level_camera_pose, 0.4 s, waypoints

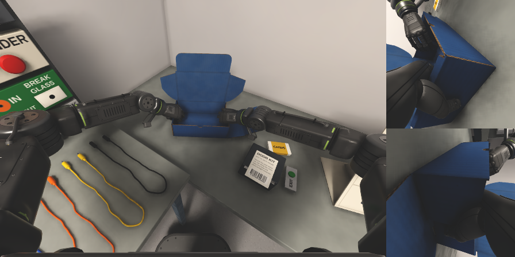R 147 511 486, 4 70 71, -100 0 6, 0, tips 7 34 104, 17 45 105, 3 44 106, -11 44 102, -26 43 92. L -81 508 479, 0 90 44, -100 -1 2, 9, tips 13 -30 103, 17 -51 105, 3 -51 104, -10 -51 102, -23 -50 92. Base. Head 0 50. Camera 543, 0 77 64, 100 0 0
R537628372504570571400500506000t500500500i500500500m500500500r500500500l500500500 L480627370500590544400499502009t500500500i500500500m500500500r500500500l500500500 B500500500 E500500

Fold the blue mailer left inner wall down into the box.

R537628372504570572400500506000t502518493i500492497m500495497r501498499l500498499 L480628370495590544400495499000t504491497i500507497m500502499r500502499l500501500
